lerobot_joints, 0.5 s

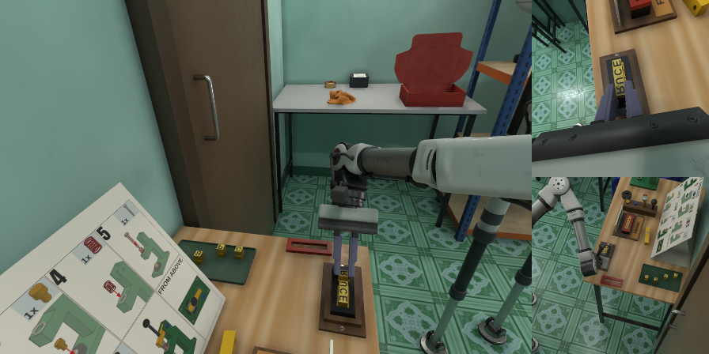R joints -40 109 105 127 106 106 -150, 663 9 53, 30 63 -72, 91 -42 0, 15. Torso joints 523. Base. Camera 863 359 491, -14 -85 -50, -98 20 -6
{"j1.pos": -39.9, "j2.pos": 108.9, "j3.pos": 105.1, "j4.pos": 127.5, "j5.pos": 105.6, "j6.pos": 105.5, "j7.pos": -150.4, "grip.pos": 14, "t1.pos": 523.1, "forward.pos": 0.0, "left.pos": 0.0, "turn_left.pos": 0.0}

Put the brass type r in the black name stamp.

{"j1.pos": -39.8, "j2.pos": 108.1, "j3.pos": 106.6, "j4.pos": 127.1, "j5.pos": 106.9, "j6.pos": 104.8, "j7.pos": -150.6, "grip.pos": 0, "t1.pos": 523.1, "forward.pos": -0.2, "left.pos": 0.2, "turn_left.pos": 0.0}
